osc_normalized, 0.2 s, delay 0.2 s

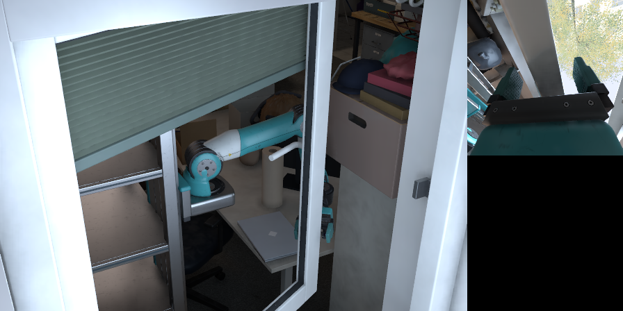R 470 -391 1148, -68 -70 -22, 70 -71 9, 90. Camera -396 -1608 2189, 39 80 -46, 90 -45 -2

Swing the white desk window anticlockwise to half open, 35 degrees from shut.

[0.000, -0.002, -0.003, 0.000, 0.000, 0.000, -0.07]
